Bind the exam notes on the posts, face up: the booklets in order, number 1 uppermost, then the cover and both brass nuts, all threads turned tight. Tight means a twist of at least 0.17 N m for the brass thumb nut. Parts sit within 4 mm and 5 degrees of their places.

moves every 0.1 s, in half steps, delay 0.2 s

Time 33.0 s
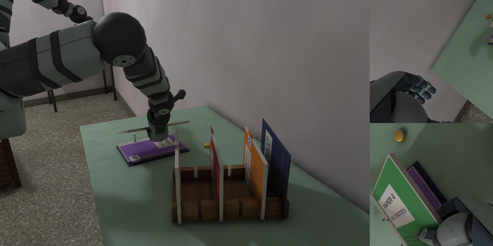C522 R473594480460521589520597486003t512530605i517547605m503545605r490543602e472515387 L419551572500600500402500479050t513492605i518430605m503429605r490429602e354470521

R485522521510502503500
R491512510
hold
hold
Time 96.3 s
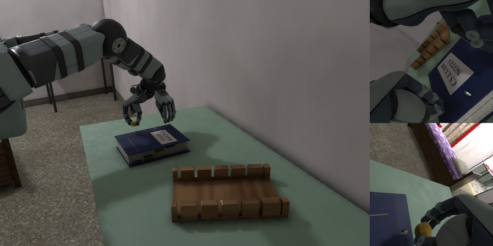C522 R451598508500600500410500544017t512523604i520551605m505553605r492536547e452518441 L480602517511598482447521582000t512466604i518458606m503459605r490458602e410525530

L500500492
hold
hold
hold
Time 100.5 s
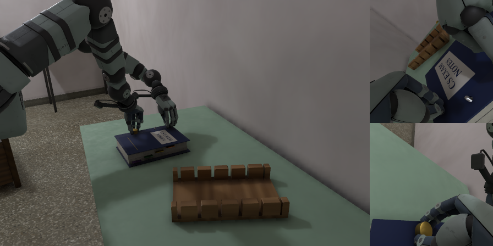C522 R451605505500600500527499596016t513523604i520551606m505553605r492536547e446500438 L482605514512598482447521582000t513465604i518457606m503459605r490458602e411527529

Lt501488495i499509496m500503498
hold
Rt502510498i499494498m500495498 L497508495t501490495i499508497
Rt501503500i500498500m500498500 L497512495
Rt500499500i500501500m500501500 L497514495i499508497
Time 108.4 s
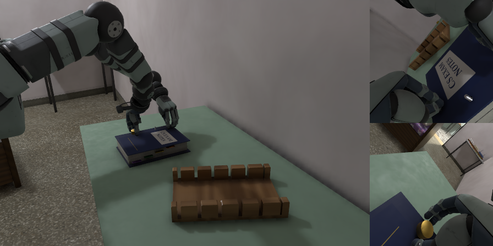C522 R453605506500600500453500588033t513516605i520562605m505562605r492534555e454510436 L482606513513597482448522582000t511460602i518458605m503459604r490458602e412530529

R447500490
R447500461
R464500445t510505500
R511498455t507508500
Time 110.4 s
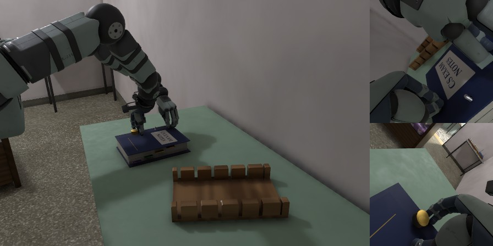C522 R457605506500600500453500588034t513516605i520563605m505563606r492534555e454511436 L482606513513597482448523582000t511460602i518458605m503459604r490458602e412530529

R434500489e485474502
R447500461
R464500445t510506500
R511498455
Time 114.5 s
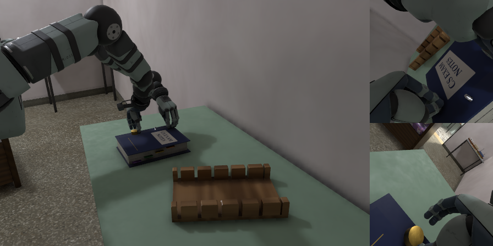C522 R450605508501600500454501589039t504511604i520563605m505562605r492534555e452509438 L482606513513597481448523582000t511460602i518458605m503459604r490458602e412530529

R549500477t502502500
R564502511
R563502540t499499500
R533502550
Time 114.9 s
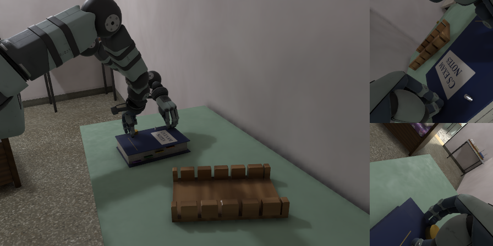C522 R451605500499600500453500588035t513517605i520563605m506567606r492534555e455508434 L482606513513597482448523582000t511460602i518458605m503459604r490458602e412531529

R490502547
R452502521
R434500489
R447498461
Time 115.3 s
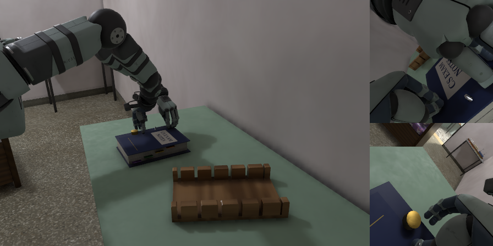C522 R456605509499600500453500588034t513516605i520563605m505562605r492534555e454512438 L482606513513597482448523582000t511460602i518458605m503459604r490458602e412530529

R462500445t510505501
R511498455t508507500
R551500476t502502500
R564502511
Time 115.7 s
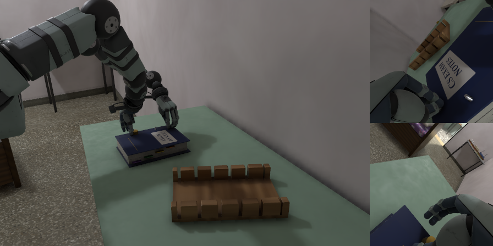C522 R446605501500600500453500588035t512515605i520563605m505562605r492534555e452505435 L482606513513597482448523582000t511460602i518458605m503459604r490458602e412531529

R561502539t499500500
R534502552
R490502547
R452500521
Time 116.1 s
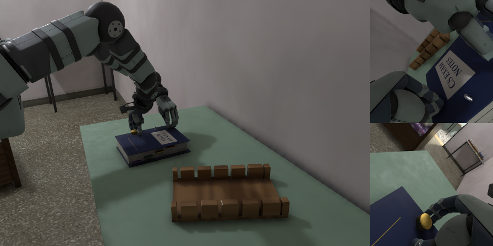C522 R456605504499600500453500588036t513516605i521566606m505564606r492534555e455510435 L482606513514597482448523582000t511460602i518458605m503459604r490458602e412531529

R434500489
R447500461
R462500445t510505501
R507498454t510508500
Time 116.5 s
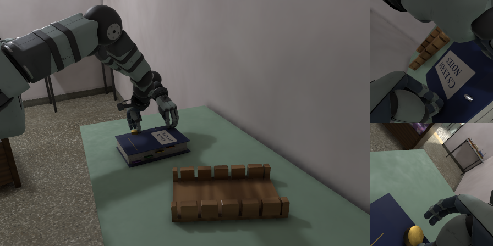C522 R450605508501600500454501589038t504511604i520563605m505562605r492534555e451509439 L482606513513597481448523582000t511460602i518458605m503459604r490458602e412530529

R551500478t502503500
R564502511t500501500
R559502534t499499500
R520502525t499499500
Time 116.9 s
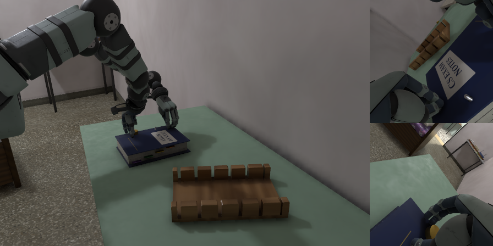C522 R450605500499600500453500588034t514517605i520563605m506565606r492534555e453506434 L482606513513597482448523582000t511460602i518458605m503459604r490458602e412531529

R474502505i499496500
R470500497
R488500498
hold
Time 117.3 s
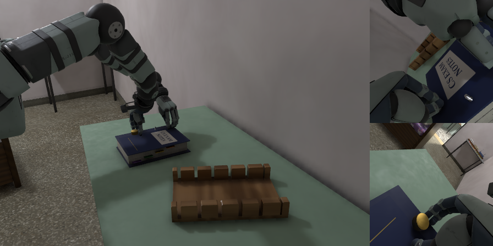C522 R453605504500600500453500588034t513516605i520563605m505562605r492534555e453508436 L482606513513597482448523582000t511460602i518458605m503459604r490458602e412530529

hold
R500500500500468500500
R500500500502436501500
R502502501501426502500
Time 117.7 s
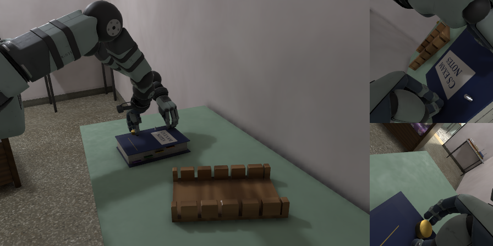C522 R452605504500600500453500588034t513516605i520562606m505562605r492534555e453508436 L482606513513597482448523582000t511460602i518458605m503459604r490458602e412530529

R502502501499432502500
R500500500500458500500
R501500498
hold
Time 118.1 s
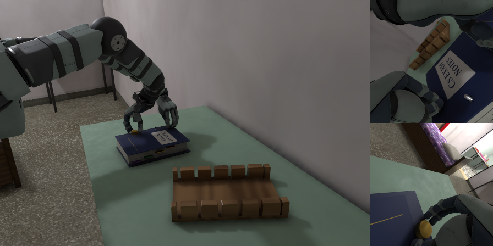C522 R452605504499600500414500551034t513516605i520562606m505562605r492534555e453519441 L482606513513597482448523582000t511460602i518458605m503459604r490458602e412530529

hold
R500502500t500502500i500497500m500498500
R498502499t500505500i500494500m500495500
R498502499i500494500m500495500
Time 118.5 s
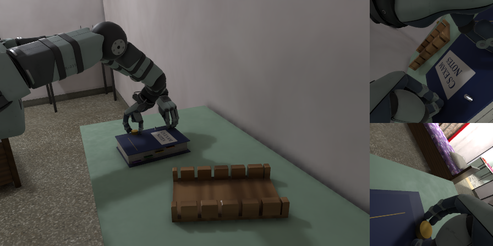C522 R452605504500600500413500549033t513516605i520562606m505562605r492534555e453520441 L482606513513597482448523582000t511460602i518458605m503459604r490458602e412530529

Rt500505500i500494500m500495500
Rt500505500i500494500m500495500
Rt500505500i500494500m500495500
Rt499500500i500499500m500497500
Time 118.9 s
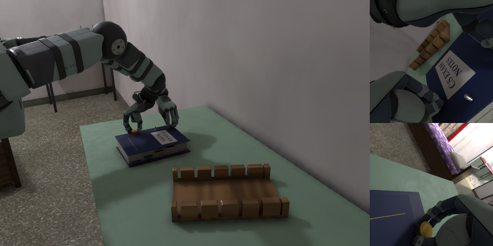C522 R452605504500600500413500550022t513521605i520555606m505556605r492534555e453519441 L482606513513597482448523582000t511460602i518458605m503459604r490458602e412530529

Rt501512497i499494498m500495498
Rt502523492i498489496m500490495r500500498
Rt504531486i497484493m499486492
R500500500500504500500m499486493r500500497
R500500500500524500500t504530487i498484494m499485494
R500500500500546500500r500500498
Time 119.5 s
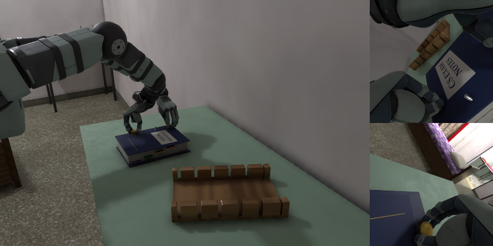C522 R451606504500600500414500551016t512524604i519552605m504553605r492534553e453519441 L482606513513597482448523582000t511460602i518458605m503459604r490458602e412530529

R500500500500556500500r500500498e504462480
R500500500500558500500
R502500501499558498500t508530487i496487495m501485493r500500498
R502500501498556499500
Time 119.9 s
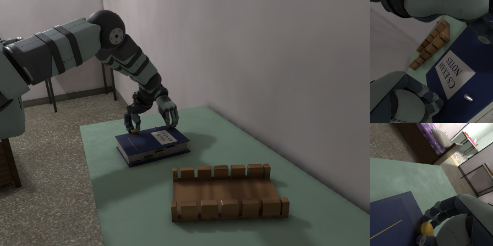C522 R451606504499600500440499580014t509524604i522549605m504553605r492534550e454511437 L482606513513597482448523582000t511460602i518458605m503459604r490458602e412530529

R502500501500556500500
R502502501500556500500t510530486r500501498
R502502499498558499500
R502502499498558499500
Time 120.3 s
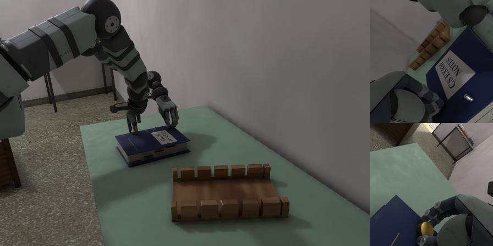C522 R451606504499600500478499598015t509525604i522550605m505554605r492534549e452505436 L482606513513597482448523582000t511460602i518458605m503459604r490458602e412531529

R502502499498556499500t511529487i495485494m499483492r500501499e488490507
R502502499498558499500e498498501
R502502499498558499500e496504507
R503502497498556499500t512530487i497484493r500501500e499512510
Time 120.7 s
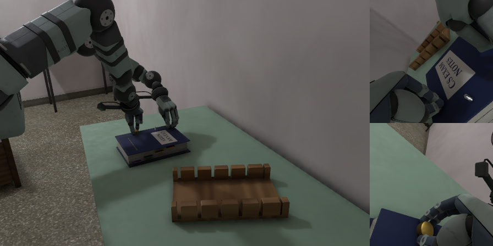C522 R451605504500600500521500598015t509525604i520551606m505555606r492535547e449502436 L482606513513597482448523582000t511460602i518458605m503459604r490458602e412531529

R503502497498542499500
R503502497498528499500
R505502497498522499500t506529487i495483493m499480491
R506502495498520499500t500526488e501510504
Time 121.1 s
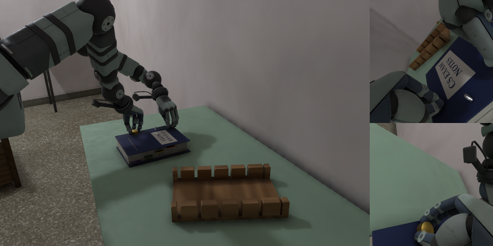C522 R451605505500600501551499586011t519528604i522549605m505555605r492536547e448504439 L482606513513597481448523582000t511460602i518458605m503459604r490458602e412531529

R504500495499518502500t494515492i498489495m502486493
R500500492498518501500i500487494m504488494e506512502
Ri499487495
R500502492t494514493m501486493
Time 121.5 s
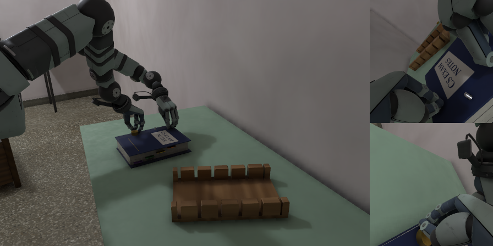C522 R452605505500600501561499579000t523542599i519546604m503549604r492536547e447505440 L482606513513597481448523582000t511460602i518458605m503459604r490458602e412530529

hold
Ri498485494m501485493
R498502491t494514492i499484493
R498494493t494515492m497484492
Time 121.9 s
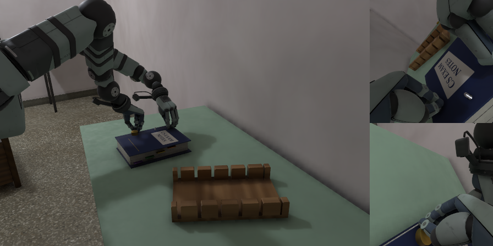C522 R452605505500600501564499577000t523543599i518546605m507549605r492536547e448506440 L482606513513597481448523582000t511460602i518458605m503459604r490458602e412530529

R498482493i499484493
R498476493499500502500
R495478494t496513492m503489494
R498486499t496515491m502496498
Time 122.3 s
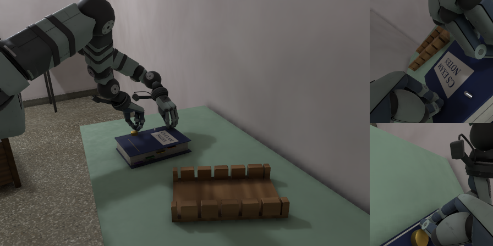C522 R452602504500600501564499577000t521543600i515546605m503538600r492536547e448504439 L482606513513597481448523582000t511460602i518458605m503459604r490458602e412530529

Rt492488505i504500500m501512507r500499502
Rt492492505i504497500m501509507r500498509
Rt492495504i503495500m500505505r500498508
R502500501500496500500t496493501i501502500m500506502
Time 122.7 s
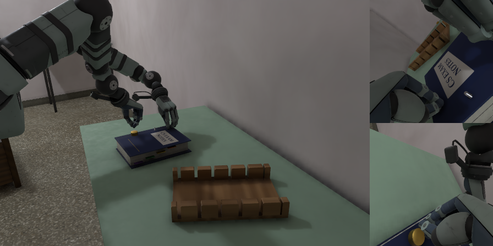C522 R451600504500600500564500577000t519539602i518547606m505540602r492535548e447502439 L482606513513597481448523582000t511460602i518458605m503459604r490458602e412531529

R502500501500482500500t499492500i501508500m500509501
R502500499500468500500t499489500i500511500m500512500
R502500499500462500500t500488500i500511499m500512500
R502502501499462502500t500488500i500512499m500512500
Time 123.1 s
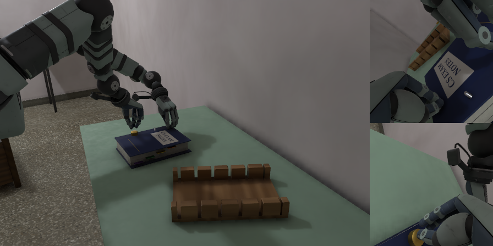C522 R451600504500600500554500584010t513528605i520550606m505551606r492534555e450502436 L482606513513597481448523582000t511460602i518458605m503459604r490458602e412531529

R502502501499462502500t500491500i500509499m500509500
R502500501502462501500t500494500
R502500501502464501500
R502500501499464502500
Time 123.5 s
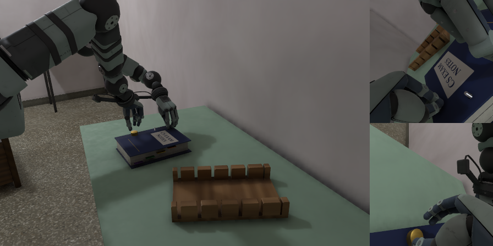C522 R452600504500600500527500596034t513516605i520562605m505563605r492534555e454502431 L482606513513597481448523582000t511460602i518458605m503459604r490458602e412531529

R502500501500462500500
R502502501500462500500
R502502501500464500500
R502500501499464502500
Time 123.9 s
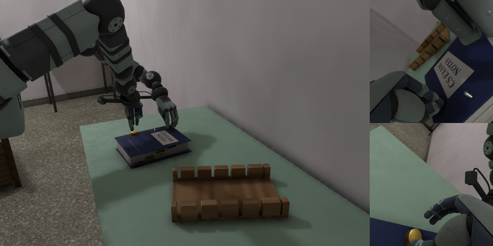C522 R452600504500600500499500600036t513515605i520563605m505564605r492534555e457504428 L482606513513597481448523582000t511460602i518458605m503459604r490458602e412531529

R502500501499464502500
R502500501500462500500
R502502501500462500500
R502502501500464500500
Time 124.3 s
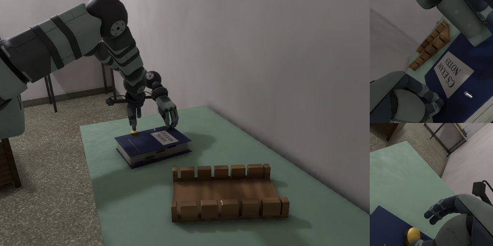C522 R452600504500600500474500597036t513515605i520563605m505564605r492534555e458505428 L482606513513597481448523582000t511460602i518458605m503459604r490458602e412531529

R502500501500464500500
R502500501499464502500
R501500502499464502500
R502502501500462500500
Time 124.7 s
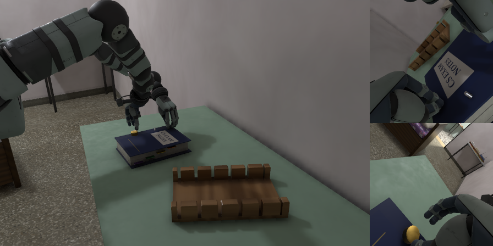C522 R452600504500600500448500585036t513515605i520563605m505564605r492534555e458508429 L482606513513597481448523582000t511460602i518458605m503459604r490458602e412531529

R502502501500462500500
R502500501500468500500
R502500501500484500500
R502502501500496500500 L493532502
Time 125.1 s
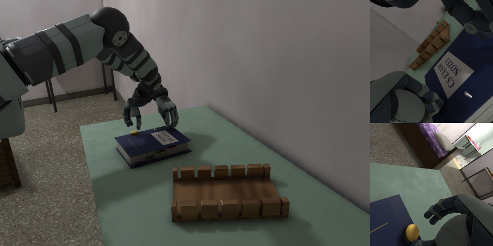C522 R452600504500600500426500567036t513515605i520563605m505564605r492534555e457512433 L482606513513597481448523582000t511460602i518458605m503459604r490458602e412531529

hold
hold
R500506492
R500512485499502502500
R502518488
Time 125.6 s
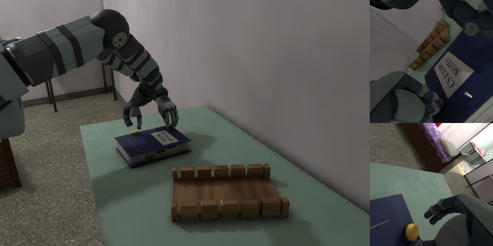C522 R452600504501600500423500564036t513515605i520563605m505564605r492534555e457512434 L482606513513597481448523582000t511460602i518458605m503459604r490458602e412531529

R501522496
R502522501
R502518501
hold
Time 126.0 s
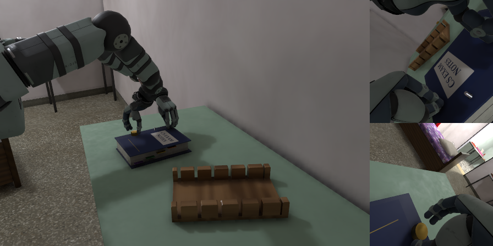C522 R452603502500600500423500564036t513515605i520563605m505564605r492534555e458514433 L482606513513597481448523582000t511460602i518458605m503459604r490458602e412531529

R502504501
hold
hold
R498502499500498500500t500503500i500498500m500498500
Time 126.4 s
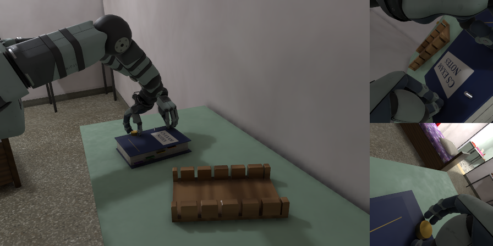C522 R452606502500600500423500564036t513515605i520563605m505564605r492534555e458516434 L482606513513597481448523582000t511460602i518458605m503459604r490458602e412530529

R496502499t500506500i500495500m500495500
Rm500495500
Rt500506500i500495500m500495500
Rt500506500i500495500m500495500
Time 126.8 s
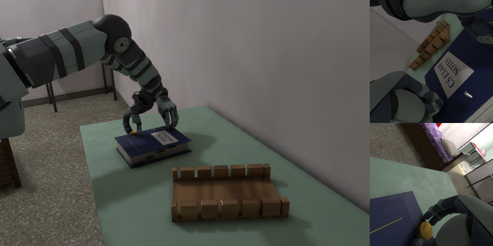C522 R452606502500600500423500564028t512518605i520559605m505560605r492534555e458515434 L482606513513597481448523582000t511460602i518458605m503459604r490458602e412531529

Rt500506500i500495500m500495500
Rt500506500i500495500m500495500
Rt500502499i500495500m500495500
Ri500495500m500500499
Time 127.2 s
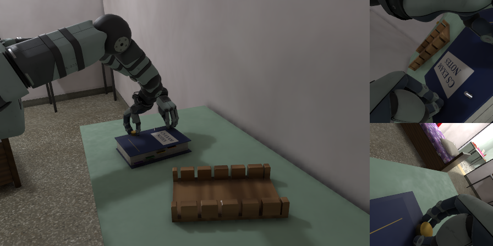C522 R452605502500600500423500564020t512522605i520554605m505555606r492534555e458515434 L482606513513597481448523582000t511460602i518458605m503459604r490458602e412531529

Rt500505499i500499500m500498499
R502502499500504500500t501517495i499496498m500494497r500500499
R502502499500522500500t503528490i498490496m500488495r500500497
R500502500500542500500t504533486i497486494m499484493e514488475
R499502502500550500500
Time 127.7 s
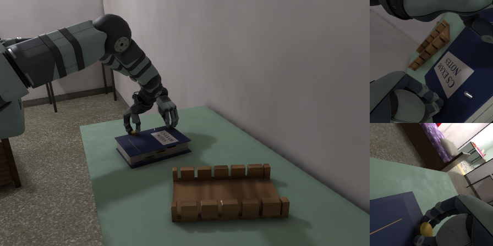C522 R452606502500600500425500566016t512524604i520551605m505554605r492534555e458514433 L482606513513597481448523582000t511460602i518458605m503459604r490458602e412531529

R501502502500552500500t507532486r500500498
R503502503500554500500t510532486r500500498
R506502502500552500500t512532486i499490496r500500498
R506502502500538500500
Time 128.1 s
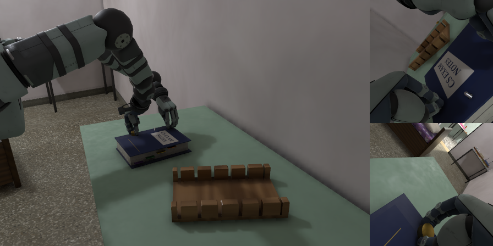C522 R451606501500600500450500587015t506524604i519548604m505554605r492534552e460512429 L482606513513597482448523582000t511460602i518458605m503459604r490458602e412531529

R506502502500526500500t514532486m500482492r500500498
R504502501500520500500
R504502501498518499500
R502502501498518499500t515531486m497483493r500501498
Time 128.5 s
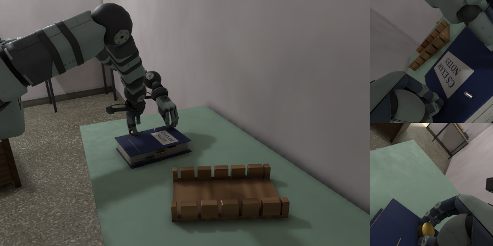C522 R451606502500600501477499597014t506525604i521548604m505555605r492534550e460509427 L482606513513597481448523582000t511460602i518458605m503459604r490458602e412531529

R502502501500520500500
R504502501500534500500t516532485i496489495m498481491
R504502501498544499500
R502502501498538499500i496487494r499501500
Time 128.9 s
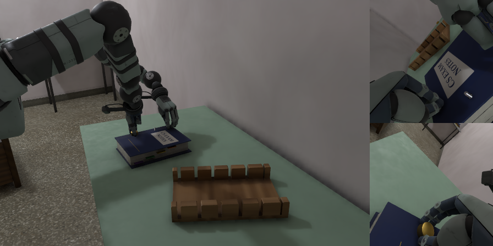C522 R451606502500600501494499600013t507526604i521549605m504555605r492535547e459508428 L482606513513597481448523582000t511460602i518458605m503459604r490458602e412531529

R500502500498524501500
R499502498499518502500t515532485i496484493m495481491
R497502497500518500500
R498502499498518499500t516532484m494480490
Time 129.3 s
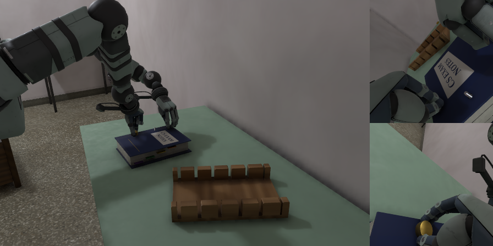C522 R452606502500600501517499599015t509525604i521552605m510555605r491536547e457507430 L482606513513597481448523582000t511460602i518458605m503459604r490458602e412531529

R498502499498520501500
R500500500500496500500t518532484m494480490
hold
hold
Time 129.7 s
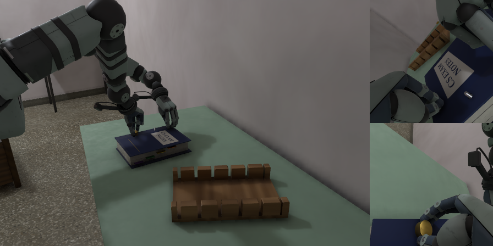C522 R452606502501600501531499595015t508525604i523551605m510555605r491536547e456506431 L482606513513597481448523582000t511460602i518458605m503459604r490458602e412530529

hold
hold
Rt512524491i495488495m495484493
Rt504507499i498496499m498496499
Rt500499500i501500500m501501500
